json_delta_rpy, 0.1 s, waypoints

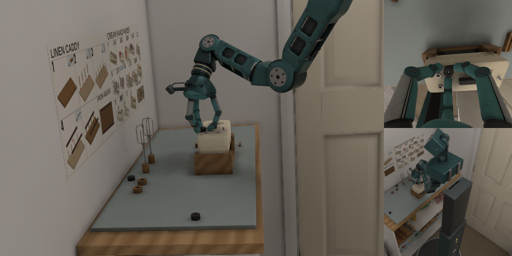R 484 -181 142, 0 0 -100, -57 -82 0, 28, tips 0 -22 152, 19 11 152, -19 11 152. Base. Camera 311 1291 527, 13 -96 -25, -99 -12 -8

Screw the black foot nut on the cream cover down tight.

{"arm": {"position": {"x": 0.1, "y": 0.1, "z": 0.1}, "rotation": {"roll": -0.1, "pitch": 0.0, "yaw": -0.4}, "grip": 0.02, "thumb": {"thumb_x": 0.0, "thumb_y": 9.6, "thumb_z": -1.4}, "index": {"index_x": -9.4, "index_y": -5.3, "index_z": -1.8}, "middle": {"middle_x": 10.0, "middle_y": -5.9, "middle_z": -1.9}}, "base": {"forward": 0.2, "left": 0.0, "turn_left": 0.0}}
